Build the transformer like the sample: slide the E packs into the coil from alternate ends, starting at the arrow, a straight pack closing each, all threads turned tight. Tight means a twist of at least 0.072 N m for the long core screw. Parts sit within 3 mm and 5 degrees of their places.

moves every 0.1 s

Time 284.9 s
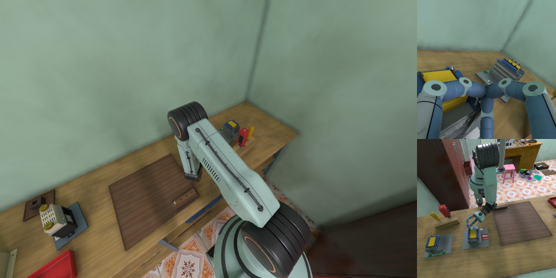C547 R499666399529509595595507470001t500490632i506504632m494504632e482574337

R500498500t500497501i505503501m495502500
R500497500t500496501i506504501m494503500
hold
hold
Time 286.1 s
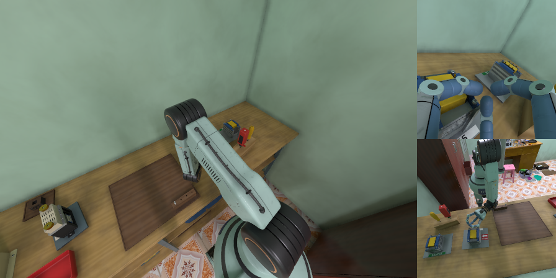C547 R498661396529509595595507470013t500486633i513508633m488507632e482570335

R497491491
R498494495
hold
R500500499
hold
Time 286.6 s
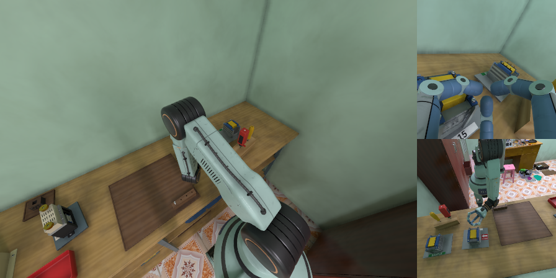C547 R497659393529509595595507470013t500486633i513508633m488507632e481567332

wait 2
Rt500492506i507504506m493504506
Rt500475514i525514515m475514516
Rt500452516i544525516m456525516
Rt500445508i545526508m455526508
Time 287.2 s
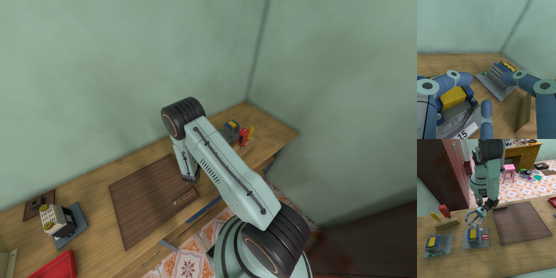C547 R497659393529509595595507470065t500460647i535521648m465520648e481567332

Rt500462500i536520499m464521499
Rt500478496
Ri509505497m491505497
Rt500496499
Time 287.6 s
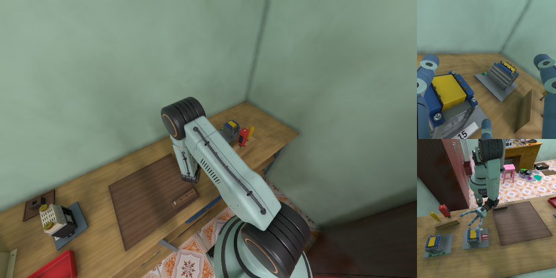C547 R497659393529509595595507470142t500419647i570540647m430541647e481567332

Rt500498499
Rt500500499
R500497500t500509500i493496500m507496500
R500490500t500513500i489494500m511494500
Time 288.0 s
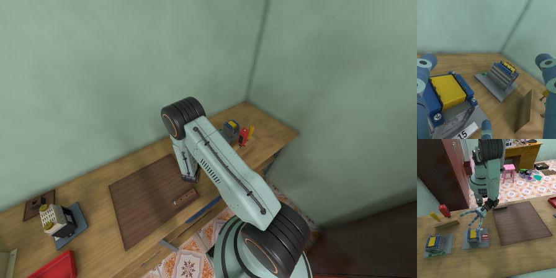C547 R497659393529509595595507470142t500420646i569540647m431540647e481567332

R499486499500500501500t500512500i490494500m510494500
R498489496499500503500t500508500i491495500m509495500
R496495491497501508500t500506500i490495500m510494500
R492499484496502515500t500505500i490495500m510494500
